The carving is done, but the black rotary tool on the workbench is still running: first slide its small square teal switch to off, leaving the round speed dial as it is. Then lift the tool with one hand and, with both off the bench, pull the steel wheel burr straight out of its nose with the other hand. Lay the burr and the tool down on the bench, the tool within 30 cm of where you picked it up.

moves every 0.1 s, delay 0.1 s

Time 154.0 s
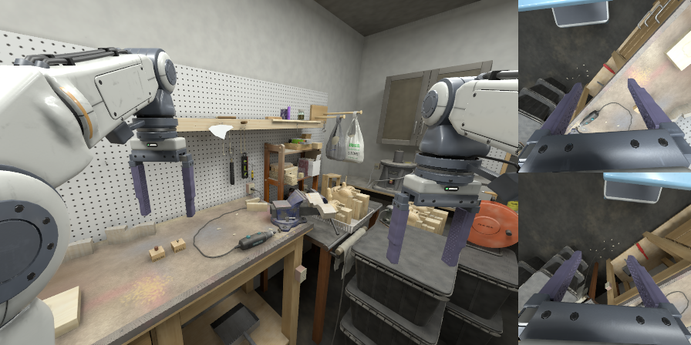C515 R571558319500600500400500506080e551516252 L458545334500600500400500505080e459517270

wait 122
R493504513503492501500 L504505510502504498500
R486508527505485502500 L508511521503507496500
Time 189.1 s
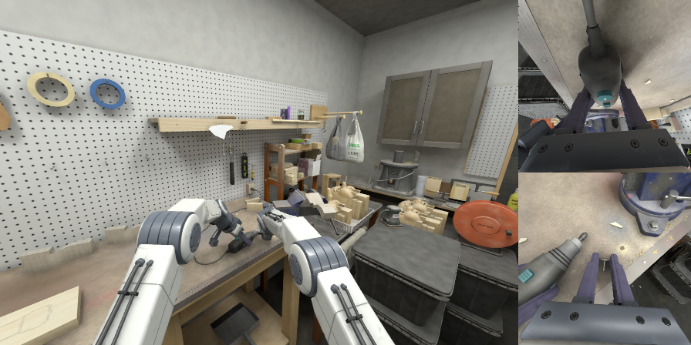C515 R510626439500574567600502498019e530566327 L486625428534581548420498560043e462552327

hold
hold
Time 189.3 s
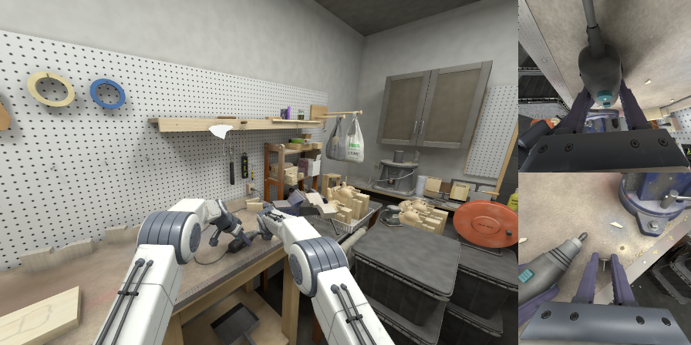C515 R510626439500574567600502498040e530566327 L486625428534581548420498560070e462552327

R501501500
R501497498 L499497499
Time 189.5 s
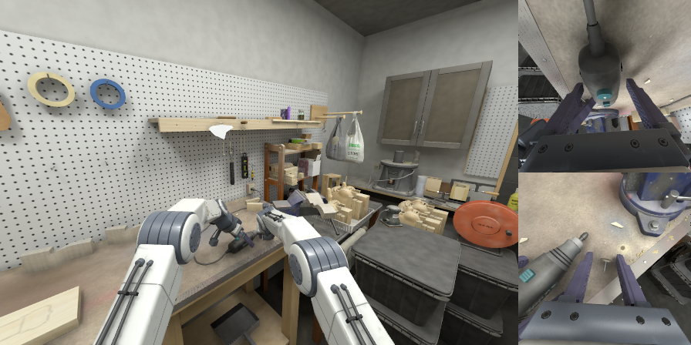C515 R510626439500574568600502498040e530566327 L486625428534581548420498560075e462552327

R501489495 L498489497
R501477491 L496477494
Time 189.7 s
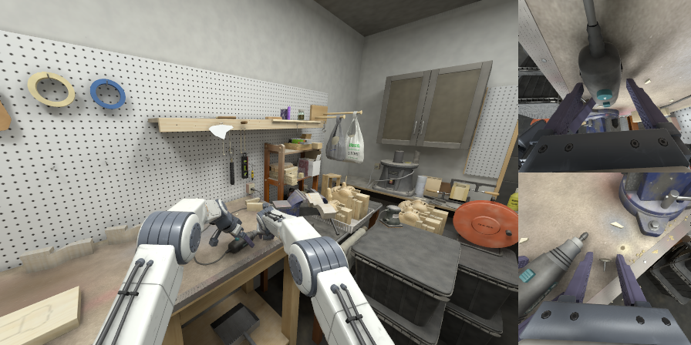C515 R510626439500574567600502498040e530566327 L486625428534581548420498560075e462552327

R500465487 L493465490
R499457484 L491457488
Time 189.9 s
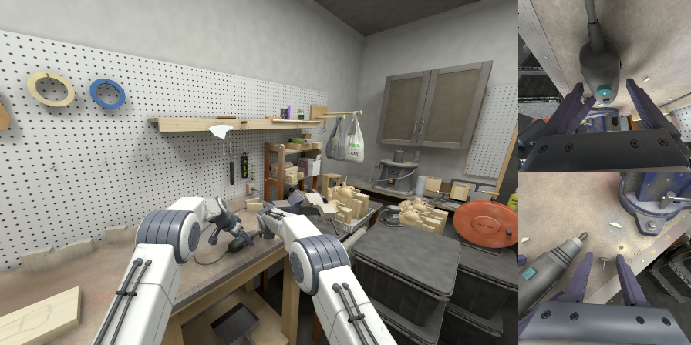C515 R510622437500574568600502498040e530561324 L485621427534581548420498560075e461549325

R499452481 L490451487
R499452481 L491452487
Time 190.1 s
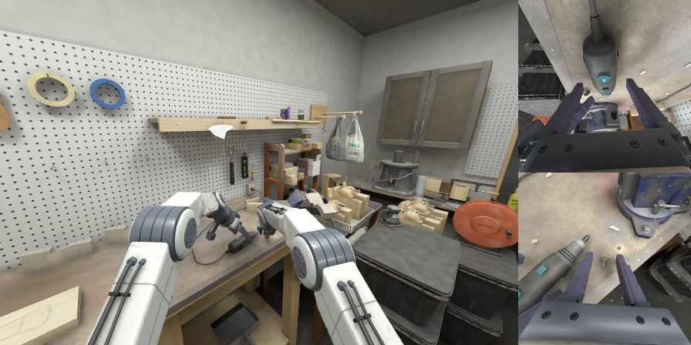C515 R510617435500574568600502498040e531558323 L484615426534581548420498560075e461547323

R500456483 L492456488
R500467487 L494467491
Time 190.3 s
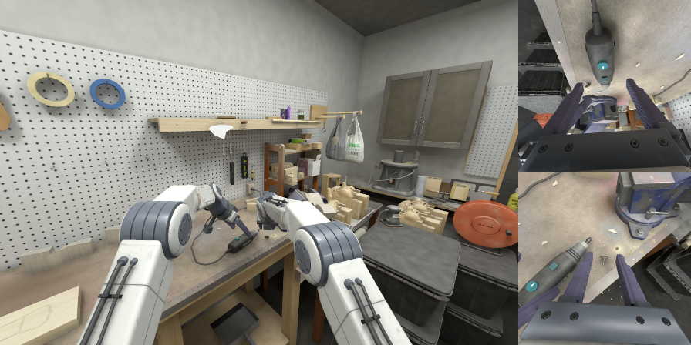C515 R510607431500574568600502498040e531551318 L482605423534581548420498560075e460542319

hold
L498491498
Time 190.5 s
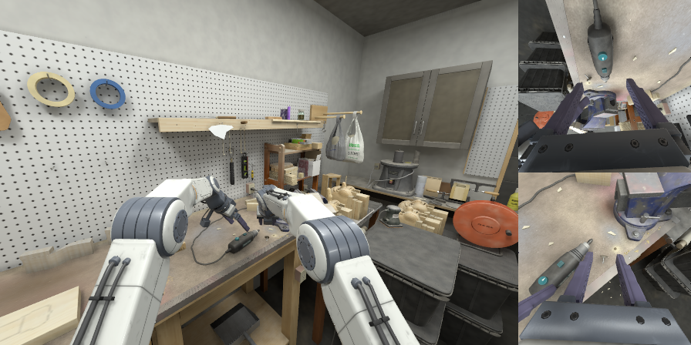C515 R510603430500574568600502498040e532549317 L481601422534581548420498559075e460541318

L499498499
R500499500
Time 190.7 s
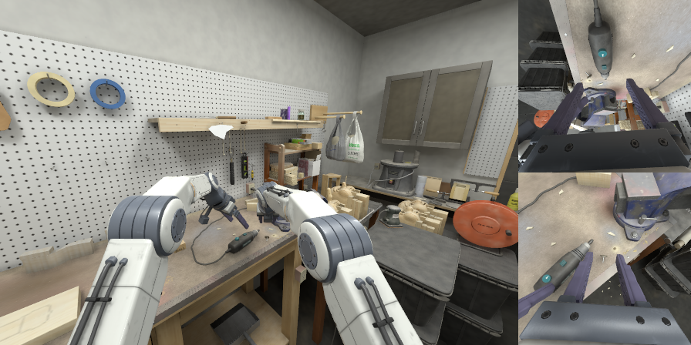C515 R510601429500574567600502498040e532548316 L481599421534581548420498560075e459540317

hold
hold
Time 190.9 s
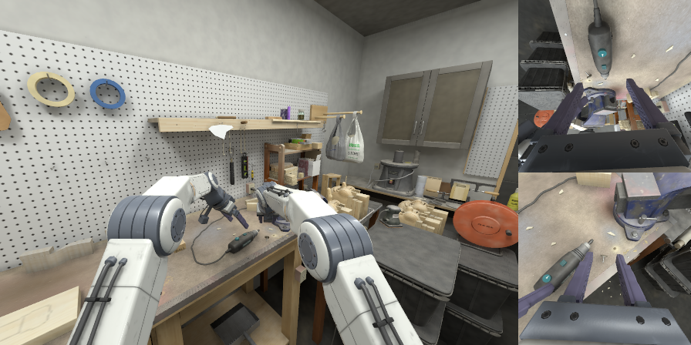C515 R510601429500574567600502498040e532548316 L481599421534581548420498560075e459540317

hold
hold
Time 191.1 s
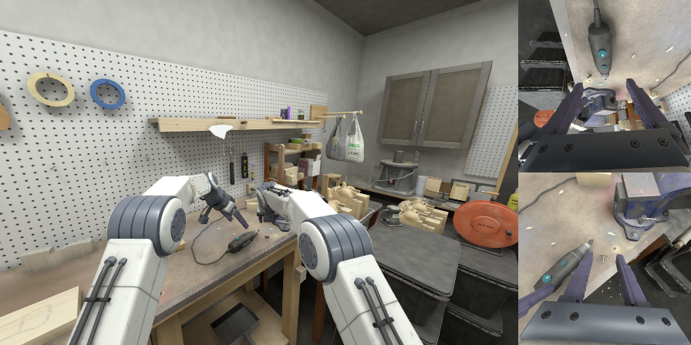C515 R510601429500574567600502498040e532548316 L481599421534581548420498560075e459540317

hold
hold
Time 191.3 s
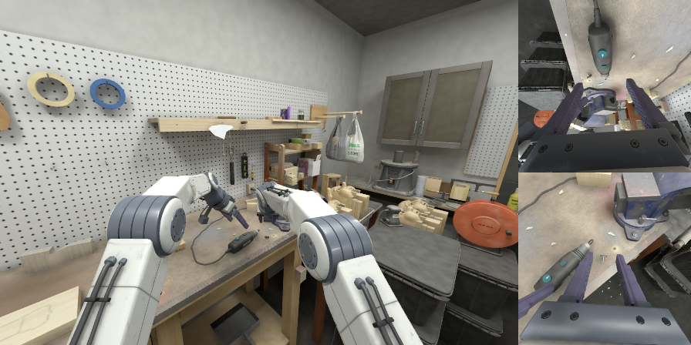C515 R510601429500574567600502498040e532548316 L481599421534581548420498560075e459540317

hold
hold
